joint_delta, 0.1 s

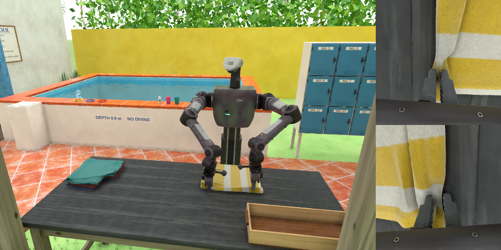R joints 84 13 -118 60 -73 22 47, 495 -130 18, -30 0 -95, 95 0 -30, 15. L joints 93 23 -121 83 -62 9 61, 501 130 43, -6 0 -100, -100 0 6, 6. Torso joints 764. Base. Camera 1828 -47 898, -93 -15 -34, -16 99 -1

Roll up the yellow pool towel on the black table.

R508529511554515462522496 L500500500501500499501501 B500500500
